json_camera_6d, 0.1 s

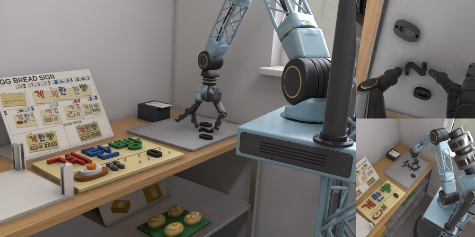R 125 24 1720, -4 97 25, -94 -12 31, 66, tips 0 -46 176, 30 125 157, 0 44 178, -30 123 158. Camera 490, 3 -97 -25
{"arm": {"position": [0.125, 0.024, 1.720], "rotation": [-0.326, 0.225, -0.918, -0.945, -0.119, 0.306], "gripper": 0.066, "thumb": [0.000, -0.046, 0.176], "index": [0.030, 0.125, 0.157], "middle": [0.000, 0.044, 0.178], "ring": [-0.030, 0.123, 0.158]}}

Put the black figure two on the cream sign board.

{"arm": {"position": [0.124, 0.035, 1.724], "rotation": [-0.325, 0.226, -0.918, -0.945, -0.120, 0.305], "gripper": 0.067, "thumb": [0.000, -0.047, 0.176], "index": [0.030, 0.124, 0.157], "middle": [0.000, 0.044, 0.178], "ring": [-0.030, 0.125, 0.157]}}
